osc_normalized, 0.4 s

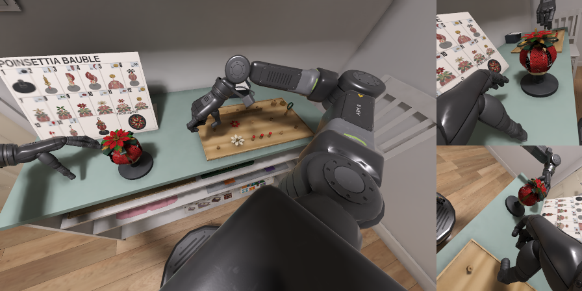R 380 -282 919, 3 -2 -100, 30 95 -1, 30, tips 16 16 107, 16 78 108, 6 44 74, -10 40 66, -22 39 60. L 562 84 861, -37 -39 -85, -31 91 -29, 96, tips 15 12 123, 21 -106 124, 4 -106 125, -13 -107 122, -28 -104 102. Base. Head -43 49. Camera 99 -54 1309, 40 -44 -80, -67 -74 7

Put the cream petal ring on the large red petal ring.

[-0.227, -0.474, -0.233, 0.022, 0.020, -0.182, 0.38, 0.000, 0.000, 0.000, 0.000, 0.000, 0.000, 0.000, 0.000, 0.000, 0.000, 0.000, 0.000, 0.000, 0.000, 0.000, -0.002, -0.001, 0.001, 0.000, 0.000, 0.000, -1.00, 0.000, 0.000, 0.000, 0.000, 0.000, 0.000, 0.000, 0.000, 0.000, 0.000, 0.000, 0.000, 0.000, 0.000, 0.000, 0.000, 0.000, 0.000, 0.000, 0.000]
